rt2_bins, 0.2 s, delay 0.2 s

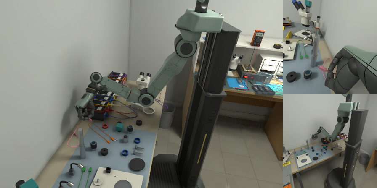R 633 76 921, -17 30 -94, 78 62 5, 0, tips 22 47 128, 25 65 130, 8 52 81, -13 50 72. Base. Camera 456 1127 1745, -11 -85 -52, -99 9 6

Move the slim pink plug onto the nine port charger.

0 131 128 154 146 141 80 254 128 128 128 128 128 128 128 128 128 128 128 128 128 128 128
